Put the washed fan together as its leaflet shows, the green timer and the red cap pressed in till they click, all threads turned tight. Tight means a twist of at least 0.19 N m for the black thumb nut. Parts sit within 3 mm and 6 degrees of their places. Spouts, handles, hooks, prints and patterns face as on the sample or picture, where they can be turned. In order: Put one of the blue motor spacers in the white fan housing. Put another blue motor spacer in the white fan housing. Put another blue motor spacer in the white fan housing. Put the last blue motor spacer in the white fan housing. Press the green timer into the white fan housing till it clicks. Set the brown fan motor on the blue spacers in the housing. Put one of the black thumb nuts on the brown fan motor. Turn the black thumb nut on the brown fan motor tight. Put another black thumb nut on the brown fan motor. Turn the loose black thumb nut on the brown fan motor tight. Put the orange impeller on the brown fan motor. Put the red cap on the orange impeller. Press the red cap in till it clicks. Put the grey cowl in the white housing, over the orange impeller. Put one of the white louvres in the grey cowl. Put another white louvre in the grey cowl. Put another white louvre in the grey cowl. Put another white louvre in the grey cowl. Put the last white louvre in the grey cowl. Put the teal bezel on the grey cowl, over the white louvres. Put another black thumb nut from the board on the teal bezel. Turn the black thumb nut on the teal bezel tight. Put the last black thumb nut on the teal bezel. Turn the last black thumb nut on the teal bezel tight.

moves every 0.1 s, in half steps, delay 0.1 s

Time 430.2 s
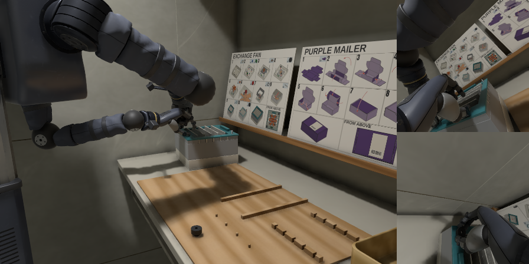C513 R476565565500600501528500596017t515531624i524563626m507564626r490541557l479541552e498519464 L488563533563569537441573465011t515471624i515434625m506456574r490460566l479460559e364560511

R502502501498566499500t499500500i500501500m500501500r501500501l500499501
R502500499498522499500t500498500i500502500m500502500
R502500499498472499500t500497500i500503500m500503500
R504500499498434499500t500496500i500504500m500503500
R502500499500410500500e543468469
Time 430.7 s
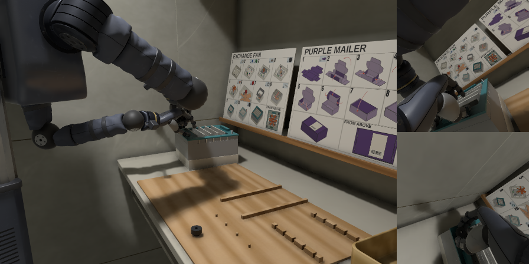C513 R476565565500600500547500588023t515529624i524566625m507567626r491541558l479540553e492523468 L488563533563569536441573465011t515471624i515434625m506456574r490460566l479460559e364560511

R502500501499404502500
R503500503499412502500
R501500502501418502500e517470507
R503500503502418501500m500499500r499499502l500500502
R503500503502418501500m500499499r499498503l500500503
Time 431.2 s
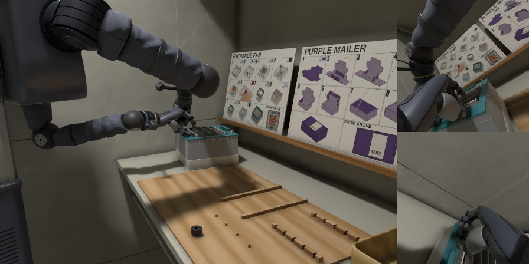C513 R476565564501600499466501594027t515526624i524568626m507569626r491541558l479540553e501514464 L488563533563569537441573465011t515471624i515434625m506456574r490460566l479460559e364560511

R501500504499420502500t500502500i499497500m499497499r499500508l500499506
R501502504499428502500t500505500i499494500m500494499e472480552
R501502502500438500500m500499500
R502502501500476500500t500504500i500494500m500501500
R502502501500524500500t500501500i500498500m500499500
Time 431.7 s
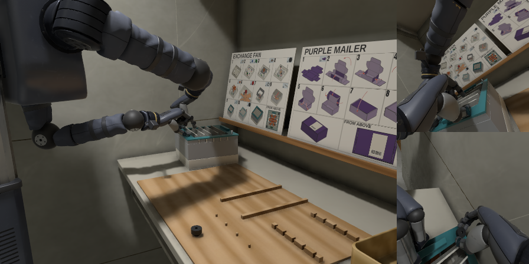C513 R476565565500600500417500555020t515529625i523564626m507566625r490541566l478539559e495510476 L488563533563569537441573465011t515471624i515434625m506456574r490460566l479460559e364560511

R502502499500556500500t501506498i500497499m500496499r500500499
R502502499500572500500t501508497i499496498m500494498r500500497l501500497
R502502501502578501500t501507498e525512453
R502502501502580501500t500507498i499495498m499494498r500500497e509526463
R502500501500582500500t501508498m499494498r500500497l501501498
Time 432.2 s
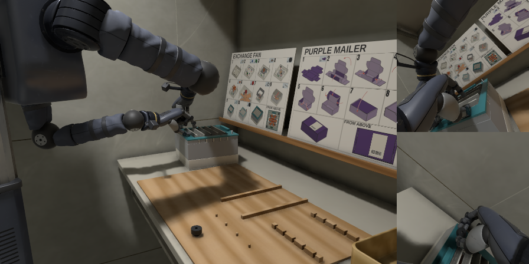C513 R476565564500600500461500592017t515531624i524562625m507566625r490540563l479539557e500512466 L488563533563569537441573465011t515471624i515434625m506456574r490460566l479460559e364560511

R504502501500582500500t501509498i499495499m499493498l501501498 Lt497520501
R504502501500588500500t501509497i499494498r500500497l501501498
R502500501498598499500l500500498
R504502501500590500500t500504499i499497499m500496499r500500499l500500499
R504502501501570498500t500499500i499500500m500500499r500500501l500500501
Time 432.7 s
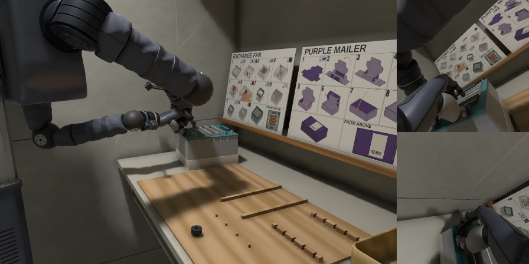C513 R475565565499600500542500591017t515532623i524562625m506566626r490540560l479540554e496520466 L488563533563569536441573465011t515471624i515434625m506456574r490460566l479460559e364560511

R504500499499530498500t501498500i500502500m500502500
R504500499498482499500t501497500i500503500m500503500
R505500497500442500500
R504500499500414500500m500501500
R502500501499404502500m500499500
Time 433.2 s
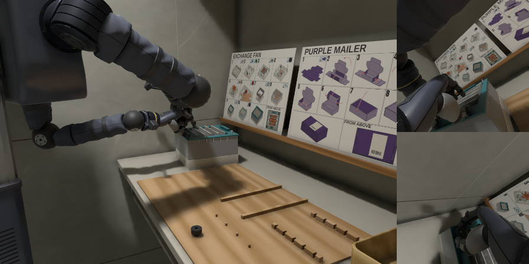C513 R476565564501600500535500594024t515529624i524566625m506569626r490540561l479540555e495521467 L489563533563569536441573465011t515471624i515434625m506456574r490460566l479460559e364560511

R501500502499408502500
R501500502501414502500e520464504
R501500502501422502500t500502501i499499500m500495500r500500505l500499505
R501498502502434501500m500499500 Lt498520502
R499498502502462501500t500503501
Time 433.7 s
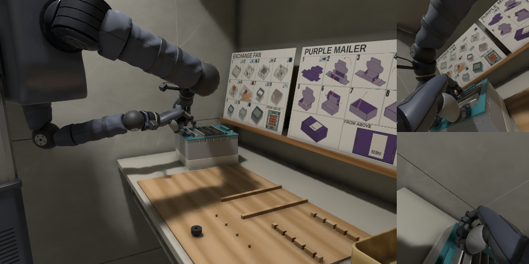C513 R476565564501600499458501591023t515529624i524567626m506567626r490540564l479539557e501513465 L489563533563569537441573465011t515471624i515434625m506456574r490460566l479460559e364560511

R499500502501510502500t500504500e506494495
R499502502501548502500t500505500e510504482
R502500501500568500500t500503499i500498499m500498499 Lt498520502
R500502500500578500500t501507497i500496499m500495498r500500498l500500498
R499502502500584500500t502511496i499493498m500492497r500500497l501500497
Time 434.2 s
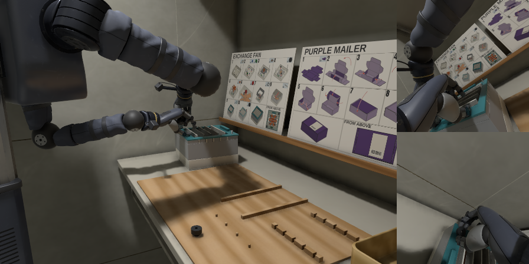C513 R476565564500600500485501599019t514532625i524567625m506567625r490540566l479539560e501513464 L489563533563569537441573465011t515471624i515434625m506456574r490460566l479460559e364560511

R501502502500594500500t502507498i499495499m500495499
R501500504500594500500t504508498i499494499m500495499r500500497l501501497
R501500502500578500500t504510497m500495498r500500497
R501500502501556498500t505511497i499494498m500494498l500500498
R501500502501530498500r500500497l500500498
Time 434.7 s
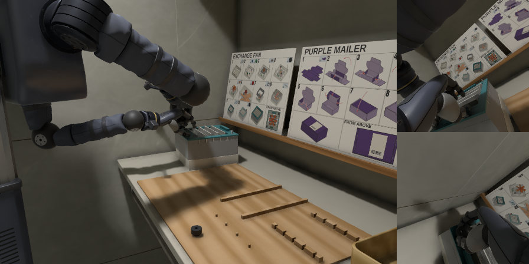C513 R476565564500600500558500581017t513533624i524565625m506565625r490540561l479540555e494520469 L488563533563569537441573465011t515471624i515434625m506456574r490460566l479460559e364560511

Rt506512497l500500498
Rr500500497l500501498
hold
R501500502500498500500t504508498i499496499m500497499
R501498502500492500500t501502500i500499500m500499500r500500501l500500501 Lt499519502
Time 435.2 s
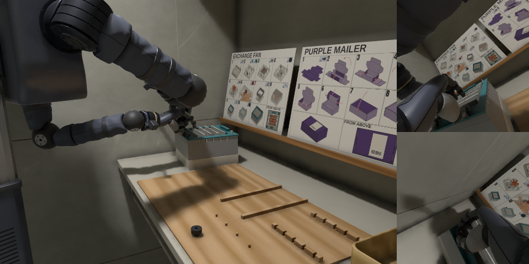C513 R476565565500600500565499576017t513532624i524565625m506565625r491540558l479540553e492521471 L488563533563569537441573465011t515471624i515434625m506456574r490460566l479460559e364560511

R503496503499482502500t500499500i500501500m500501500l500499501 Lt499519503
R503498503499474502500t500498500i500503500m500503500
R501500502500460500500t500498500i500503500
R502502501498432499500i500502500m500502500 Lt499519502
R502502501498410499500i500499500
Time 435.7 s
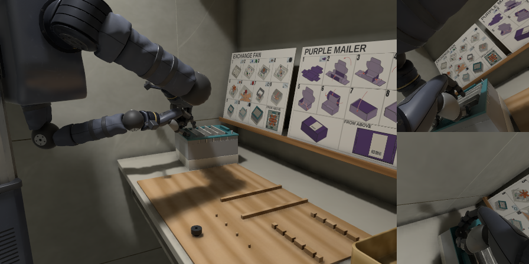C513 R476564565500600500540500591023t513529624i524568625m506568625r491540559l478540554e495520468 L488563533563569537441573465010t515471625i515434625m506456574r490460566l479460559e364560511

R504500501501410502500t501497500r500500502l500500502
R504502501501416502500t502497500i500499500l501499502e522464496 Lt498520501
R506502502500422500500t502504500i500498500m500497500r499500507l501500506
R503502503500432500500i500496500m500495500
R501502502501446502500
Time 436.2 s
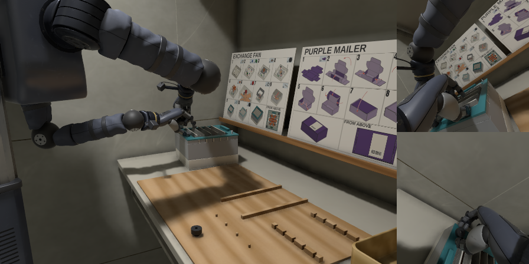C513 R476564565501600500463501593022t514529624i524566625m506566625r490540564l479539558e501512465 L488563533563569537441573465011t515471625i515434625m506456574r490460566l479460559e364560511

R502502501501486502500t501500500i500501500m500498500r500500501l500500501
R500502500500530500500t501513496i499496499m500496498r500500499l500500499
R500502500498558499500t502526490i498489496m499490495r500500497l500500497 Lt498521501
R502502501500572500500t505536483i497483494m499484492
R499502502500578500500t506534484r500500497l501500497
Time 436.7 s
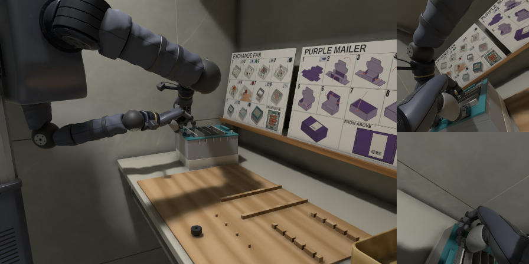C513 R476565565500600500477500597016t512533624i524564625m506564625r490540564l479539558e502511465 L488563533563569537441573465011t515471624i515434625m506456574r490460566l479460559e364560511

R501502502500586500500t509533485m499483493r500500497l501501498
R501502502500594500500i498484494m499483492l501501498
R503500503500588500500t512533485r500500497l500500498
R503500503500572500500l500500498
R504500501500548500500t515533485m500482492r500501497l500500498
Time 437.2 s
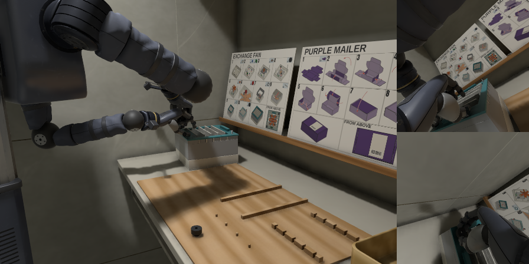C513 R476565565500600500553500585013t507534623i525561624m505564625r490540560l479540555e496518468 L488563533563569537441573465011t515471624i515434625m506456574r490460566l479460559e364560511

R504500501500522500500
Rt517532485r500501498l500501498
hold
Rt518532484r500501498l500501498
R501500502500496500500t510517495i497493498m500491497r500500499l501500500
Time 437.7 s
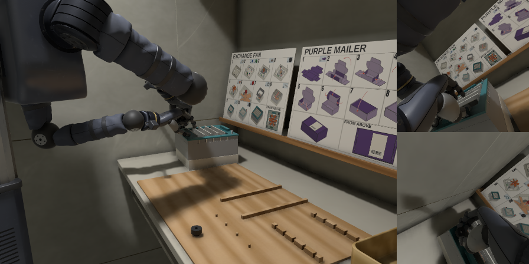C513 R476565565500600500565500576012t507535623i526561624m505563625r490541558l478541552e492520471 L488563533563569537441573465011t515471624i515434625m506456574r490460566l479460559e364560511

R501498502500490500500t499500500i500499500m500499500r500500501l500499501
R501498502500484500500t499499500i500501500m500502500
R501500502500482500500t499498500i500502500m500503500
R502500501500482500500t500498499i500504499m500504499
R502500501500482500500t500497500i500504500m500504500
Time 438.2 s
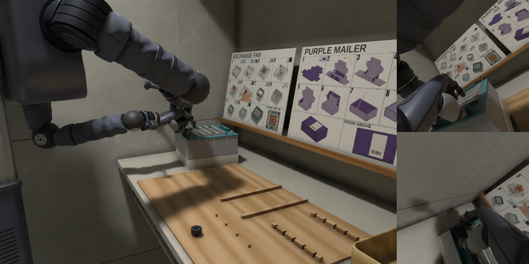C513 R476564565500600500555500584018t507531623i526564625m505566625r490541558l478540553e494519469 L488563533563569537441573465011t515471624i515434625m506456574r490460566l479460559e364560511

R502502501498462501500i500502500m500501500
R502504501498430501500t503496501i499500501r500500502l501500502e535474475
R504502499500410500500t506496501i499500501m501499500l501498503
R504500499502412501500t507497501i498501501r500499506l501499505
R502500501501422502500e516468501
